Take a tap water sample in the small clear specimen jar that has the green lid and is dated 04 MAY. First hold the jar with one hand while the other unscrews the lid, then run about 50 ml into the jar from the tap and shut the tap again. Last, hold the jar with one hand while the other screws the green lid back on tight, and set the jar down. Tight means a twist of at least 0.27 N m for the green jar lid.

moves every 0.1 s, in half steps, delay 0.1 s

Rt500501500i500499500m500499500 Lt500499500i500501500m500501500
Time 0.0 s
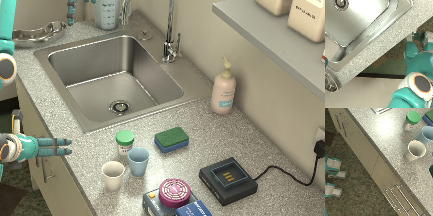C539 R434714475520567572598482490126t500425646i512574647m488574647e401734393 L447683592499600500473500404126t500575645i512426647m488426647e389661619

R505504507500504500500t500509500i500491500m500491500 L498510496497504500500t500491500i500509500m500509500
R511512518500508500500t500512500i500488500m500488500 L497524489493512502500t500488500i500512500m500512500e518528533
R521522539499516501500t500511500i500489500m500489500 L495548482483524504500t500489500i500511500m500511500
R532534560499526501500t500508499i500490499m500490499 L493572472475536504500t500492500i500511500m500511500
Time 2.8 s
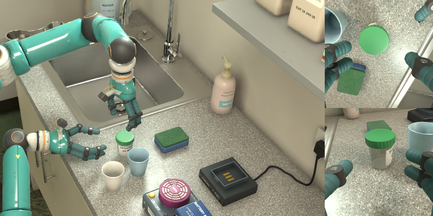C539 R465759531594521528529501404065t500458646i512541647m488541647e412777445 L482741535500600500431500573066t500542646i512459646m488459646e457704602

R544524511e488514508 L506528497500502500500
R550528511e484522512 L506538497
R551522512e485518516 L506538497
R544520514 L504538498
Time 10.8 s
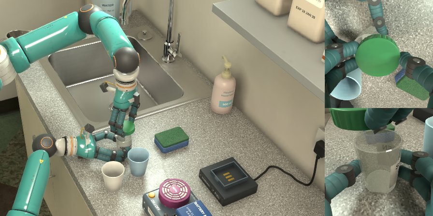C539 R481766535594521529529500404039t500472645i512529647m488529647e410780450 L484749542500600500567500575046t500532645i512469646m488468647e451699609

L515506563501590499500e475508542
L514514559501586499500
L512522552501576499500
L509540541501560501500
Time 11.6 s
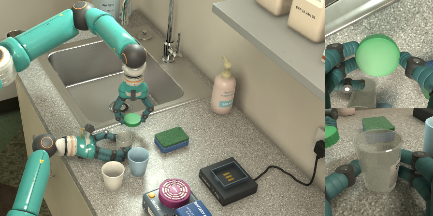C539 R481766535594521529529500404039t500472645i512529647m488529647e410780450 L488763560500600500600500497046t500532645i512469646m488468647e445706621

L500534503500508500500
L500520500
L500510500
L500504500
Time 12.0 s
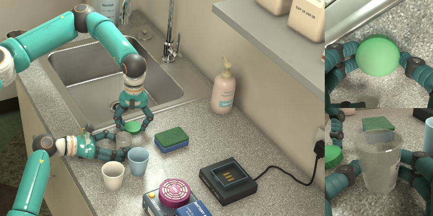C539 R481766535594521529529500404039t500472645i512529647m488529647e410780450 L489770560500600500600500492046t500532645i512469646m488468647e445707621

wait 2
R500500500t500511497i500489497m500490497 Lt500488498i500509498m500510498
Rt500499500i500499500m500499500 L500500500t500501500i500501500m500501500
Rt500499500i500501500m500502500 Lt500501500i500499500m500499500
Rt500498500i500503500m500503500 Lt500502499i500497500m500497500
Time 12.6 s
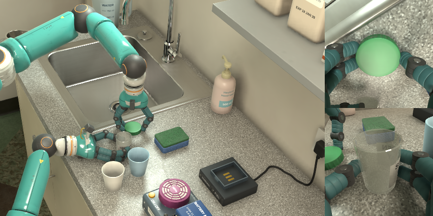C539 R481766535594521528529500404043t500470645i512530647m488529647e410780450 L489770560500600500600500492050t500535645i512468646m488468646e445707621

Rt500498500i500504500m500504500 L500496500t500502500i500496500m500496500
Rt500492500i500508500m500507500 L500490500t500506500i500492500m500492500
Rt500489500i500510500m500510500 L501472501m500494500
R496500499i500507500m500508500 L502456507503502500500i500496500
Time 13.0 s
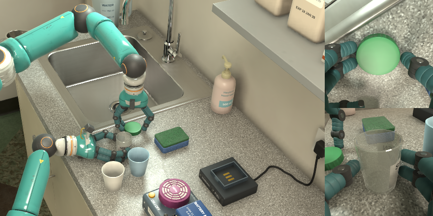C539 R481766535594521529529500404053t500465645i512535647m488535647e410780450 L489768560500600500600500492059t500538645i512463646m488462647e445707621

R489496498i500504500 L507448522507504498500
R480494492e498500493 L513448539513508495500
R466488490e497502489 L520456561521512492500
R451482485e493506490 L523466578526516489500
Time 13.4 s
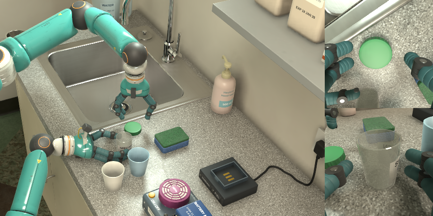C539 R478765534594521528529500404065t500458645i512541647m488541647e409780449 L491757567503600507599498487064t500541645i512461646m488460646e443703622

R441474478e490508488 L526472584529518489500
R441470473e491508486 L525476580528516490500
R447476463e488508478 L518482560522512491500
R457484455e486506468 L511488538514508494500
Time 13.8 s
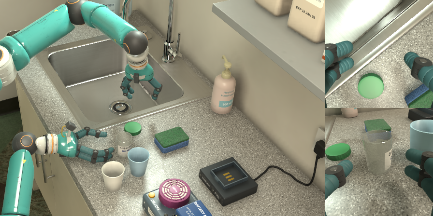C539 R466759528594521529529500404065t500458645i512541647m488541647e407782445 L496752585512596525597494475064t500541645i512461646m488460646e439701626

R470490459 L506492517
R483498468
R495500485 L501502501501500499500
R498500496
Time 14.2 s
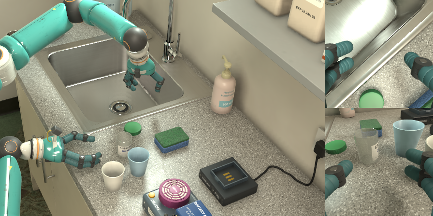C539 R460757520594521529529500404065t500458645i512541647m488541647e404783439 L498750588515594529596493472064t500541645i512461646m488460646e438701626

hold
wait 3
L500502503
L502504504
L503504508
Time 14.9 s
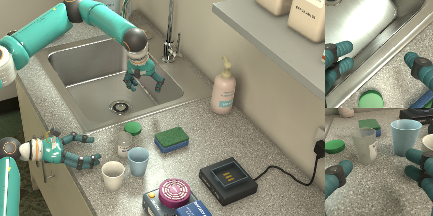C539 R460757520594521528529500404065t500458645i512541647m488541647e404783439 L498751588516594529596493472064t500541645i512461646m488460646e438701626

L505506510499502499500
L505508513e493512510
L506510517e493514510
L506510520499500499500e493514510
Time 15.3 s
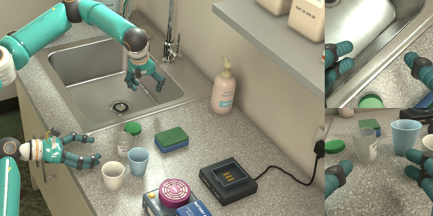C539 R460757520594521528529500404065t500458645i512541647m488541647e404784439 L499753591516594529595492471064t500541645i512461646m488460646e437703628

L507510522500500497500e491514513
L508510527500500497500e491516513
L510510531500502497500e486512515
L509510535501502496500e486514515
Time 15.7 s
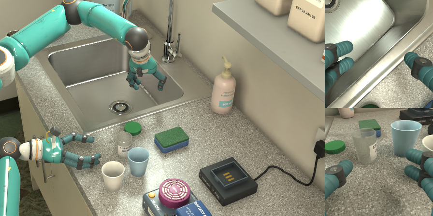C539 R460757520594521529529500404065t500458645i512541647m488541647e404783439 L500755596518594528595491471064t500541645i512461646m488460646e435706631

L509506538503500494500e481510518
L506506541503500494500e482512516
L508502545505500494500e478508518
L506502549505502494500e479508516
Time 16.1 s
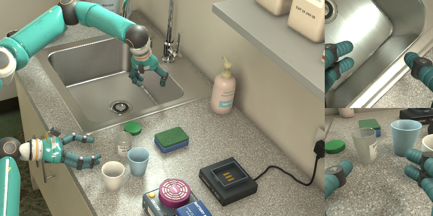C539 R460758520594521528529500404065t500458645i512541647m488541647e404784439 L502756605522593529595487470064t500541645i512461646m488460646e431708634

L506498549507502493500e475504518
L505498551508502494500e478504515
L505492554511502494500e479504514
L505486554512502492500e477498514
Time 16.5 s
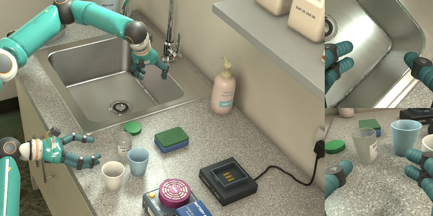C539 R460758520594521528529500404065t500458645i512541647m488541647e404784439 L504755617527590535593485467064t500541645i512461646m488460646e426709638

L505482551512502492500e479494511
L503482549514504494500e481494509
L505478548515504495500e478490509
L505474542517506494500e480486506
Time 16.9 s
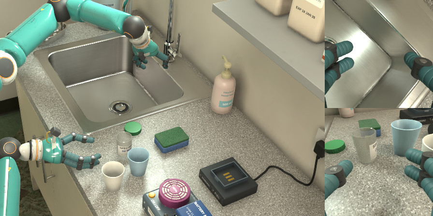C539 R460757520594521528529500404065t500458645i512541647m488541647e404783439 L505752627532585542592483464064t500541645i512461646m488460646e421708640

L504472539517506494500e482486505
L506472535517506496500e486486503
L507468531517508496500e489484500
L508470527518508495500e489486500
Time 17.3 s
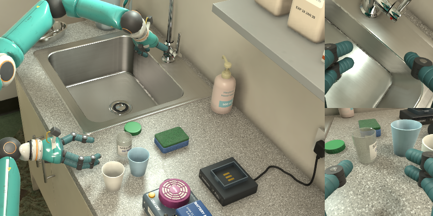C539 R460757520594520529529500404065t500458645i512541647m488541647e404783439 L506745636537578550589485458064t500541645i512461646m488460646e418704641

L508472521517508496500e494486497
L511468515517510496500e496484496
L510472512517510499500
L510476507515508498500
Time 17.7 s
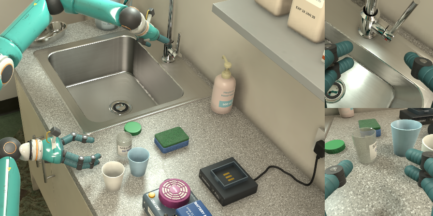C539 R460757520594521528529500404065t500458645i512541647m488541647e404783439 L508738640543570557586488450064t500541645i512461646m488460646e417701640

L511476502515508498500
L513478501514510499500
L511480500513510501500e503492494
L510484498511508500500e501494496
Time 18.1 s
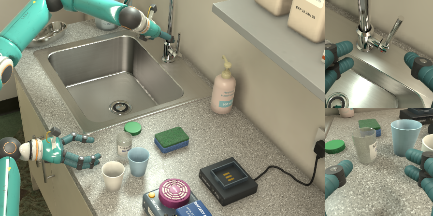C539 R460757520594521528529500404065t500458645i512541647m488541647e404783439 L511733641547563561582494443064t500541645i512461646m488460646e417698639

L510486495508506500500e506494497
L510488495508506500500e506492497
L508492497507506501500e506496497
L507492495506506500500e503498497
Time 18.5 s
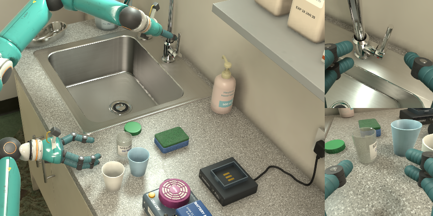C539 R460757520594520528529500404065t500458645i512541647m488541647e404783440 L513730640550559563579498439064t500541645i512461646m488460646e418697638

L506496497e504498498
L506496497503502500500e501496499
Le501500499
hold
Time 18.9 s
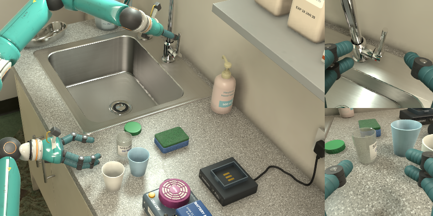C539 R460757520594521528529500404065t500458645i512541647m488541647e404783439 L514729640552557563578500437064t500541645i512461646m488460646e418697637

hold
hold
hold
L506506505t500497500i500503500m500503500
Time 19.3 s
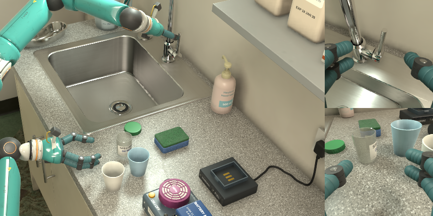C539 R460757520594521528529500404065t500458645i512541647m488541647e404784440 L514729640552558563578500437064t500541645i512461646m488460646e418697637

L515512514t500495500i500505500m500505500
L526520522t500495500
L535528530t500495500i500505500m500505500
L540532534t500495500i500505500m500505500
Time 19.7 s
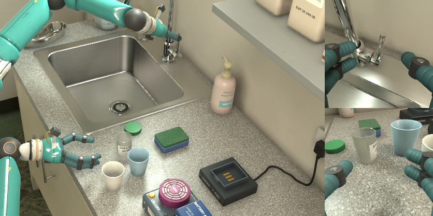C539 R460757520594521528529500404065t500458645i512541647m488541647e404784440 L520733644551558563578500437054t500536645i512465646m488465646e420694635

L537532534t500495500i500505500m500505500
L530528530t500495500i500505500m500505500
L522524526t500495500i500505500m500505500
L516516518t500495500i500505500m500505500
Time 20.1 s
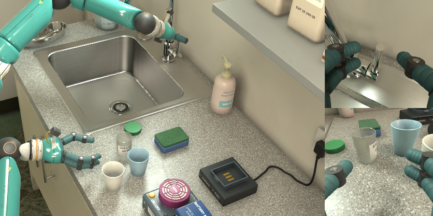C539 R460757520594521528529500404065t500458645i512541647m488541647e404784440 L526740651551558564578500437042t500530645i512471646m488471647e425692630

L510510512t500495500i500505500m500505500
Lt500495500i500505500m500505500
L501502501t500495500i500505500m500505500
Lt500495500i500505500m500505500
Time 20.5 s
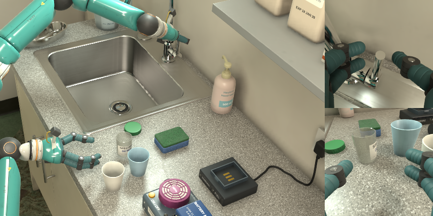C539 R460757520594521528529500404065t500458645i512541647m488541647e404784440 L528741653552558563578500437030t500524645i512477646m488476647e426691629

Lt500495500i500505500m500505500
Lt500495500i500505500m500505500
Lt500495500i500505500m500505500
Lt500495500i500505500m500505500
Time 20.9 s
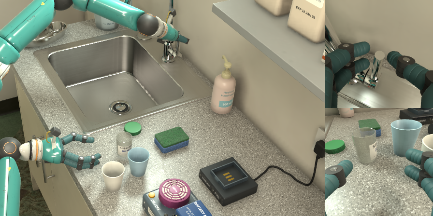C539 R460757520594521528529500404065t500458645i512541647m488541647e404784440 L528741653552558563578500437018t500518645i512483646m488482647e426691629

Lt500495500i500505500m500505500
Lt500495500i500505500m500505500
Lt500495500i500505500m500505500
Lt500495500i500505500m500500499
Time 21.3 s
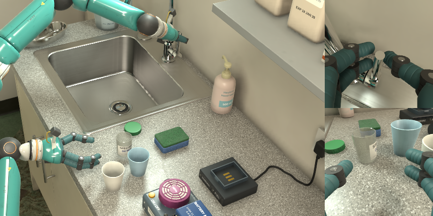C539 R460757520594521528529500404065t500458645i512541647m488541647e404784440 L528741653552558563578500437006t500511645i512489647m488487647e426691629

Lt500495500i500505500m500499499
Lt500495500i500505500
Lt500500499i500502500
L497500500503500497500t500497498i500502499m500505499
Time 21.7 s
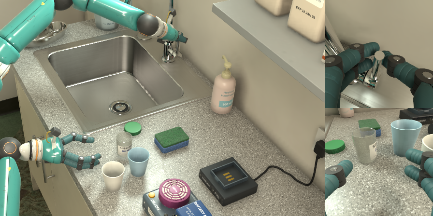C539 R460757520594521528529500404065t500458645i512541647m488541647e404784440 L528741652552558563578500437002t500508646i512493647m488485646e426691629

L496500499504500496500t500494497i500503498m500507498
L493502496504500493500i500503498
L488502495505500488500t500492496i500504498m500506498
L487502493507500487500t500491495i500504498m500507497
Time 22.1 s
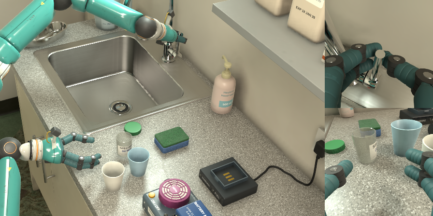C539 R460757520594521528529500404065t500458645i512541647m488541647e404784440 L527741652555552565577497437000t500507645i512496645m488487646e424693631

L488502495507500487500t500489495i500504498m500509497
L491502495505500491500t500489494i500505497m500510496
L493500496503500494500t500487494i500506498m500511496
L494500497501500496500t500487493i500506497
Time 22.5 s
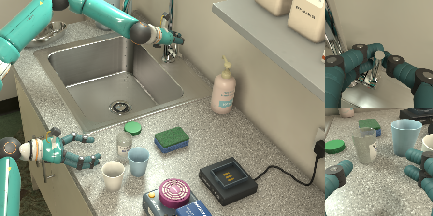C539 R460757520594521528529500404065t500458645i512541647m488541647e404784440 L525741651558546567577495436000t500506644i512498644m488487646e422695633

Lm500512495
hold
hold
hold
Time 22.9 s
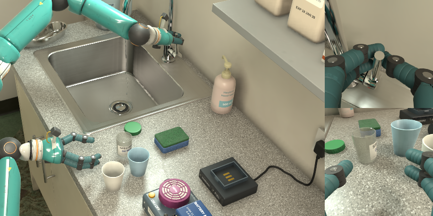C539 R460757520594521528529500404065t500458645i512541647m488541647e404784440 L525741651559545567577494436000t500506644i512499644m488487646e422695634

hold
hold
hold
hold
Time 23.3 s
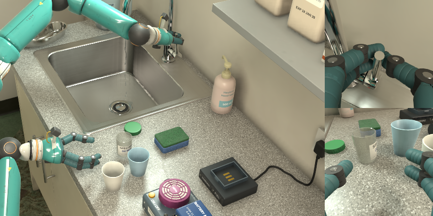C539 R460757521594521528529500404065t500458645i512541647m488541647e404784440 L525741651559545567577494436000t500506644i512499644m488487646e422695634

hold
hold
hold
hold
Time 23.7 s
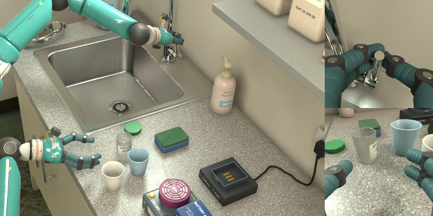C539 R460757521594521528529500404065t500458645i512541647m488541647e404784440 L525741651559545567577494436000t500506644i512499644m488487646e422695634

hold
hold
hold
hold
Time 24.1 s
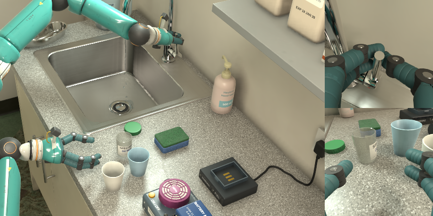C539 R460757521594521528529500404065t500458645i512541647m488541647e404784440 L525741651559545567577494436000t500506644i512499644m488487646e422695634

hold
hold
hold
hold
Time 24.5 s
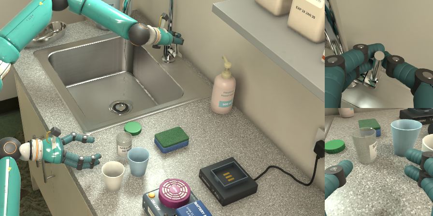C539 R460757520594521528529500404065t500458645i512541647m488541647e404784440 L525741651559545567577494436000t500506644i512499644m488487646e422695634

hold
hold
Lm500513495
hold
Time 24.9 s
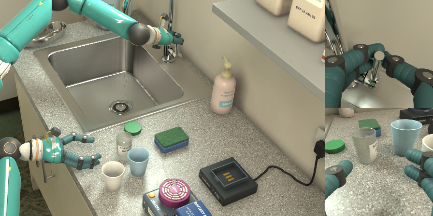C539 R460757520594521528529500404065t500458645i512541647m488541647e404784440 L525741651559545567577494436000t500506644i512499644m488487646e422695634

hold
hold
hold
hold
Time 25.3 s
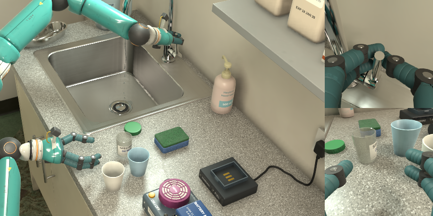C539 R460757520594521528529500404065t500458645i512541647m488541647e404784440 L525741651559545567577494436000t500506644i512499644m488487646e422695634

hold
hold
hold
hold
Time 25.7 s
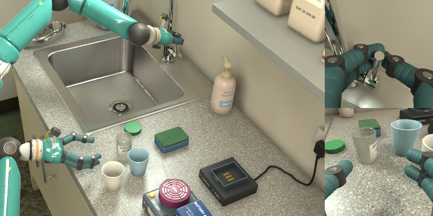C539 R460757520594521528529500404065t500458645i512541647m488541647e404784440 L525741651559545567577494436000t500506644i512499644m488487646e422695634

Lt500488494
hold
Lt500494497i500503499m500506498
L499500501t500500499i500501500m500501500
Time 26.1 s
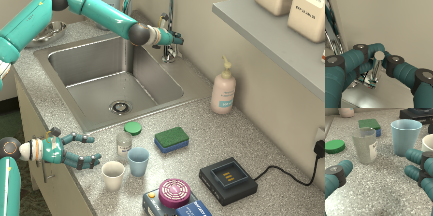C539 R460757520594521528529500404065t500458645i512541647m488541647e404784440 L525741651559545567577494436000t500506644i512498644m488487646e422695634

Lt500501500i500498500m500499500
Lt500502500i500497500m500497500
Lt500503500i500496500m500496500
Lt500510500i500489501m500492500
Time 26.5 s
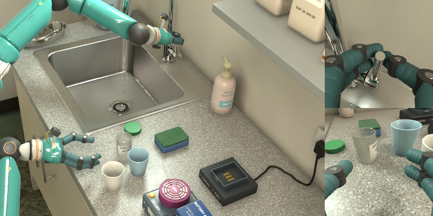C539 R460757520594521528529500404065t500458645i512541647m488541647e404784440 L525741651559545567577494436004t500510645i512495644m488484646e422695634

Lt500519500i500480502m500484500
Lt500525500i500478502m500477500
Lt500524501i500472502m500477501
Lm500486500
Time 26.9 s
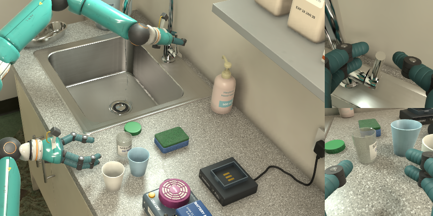C539 R460757520594521528529500404065t500458645i512541647m488541647e404784440 L525741651559545567577494436049t500534645i512472646m488463647e422695634

L497498494m500496500
L488492486t500503500
L479484475
L472478466500502500500
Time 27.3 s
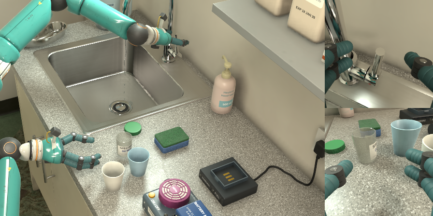C539 R460757520594521528529500404065t500458645i512541647m488541647e404784440 L522739647559545567577494436066t500542646i512460647m488459647e420696636

L466480458499508501500
L464488451497516503500e470542535
L465498443497528503500e463552537
L468506438496538504500e455562540
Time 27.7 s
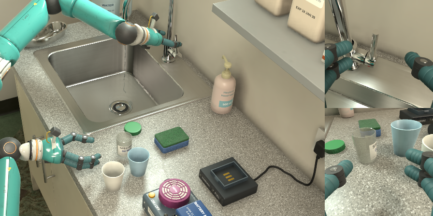C539 R460757520594520529529500404065t500458645i512541647m488541647e404783439 L516736637566547558568494427066t500542646i512460647m488459647e414705643

L466512436496544507500
L470510432495548506500
L469514433495548506500
L467514432495548506500
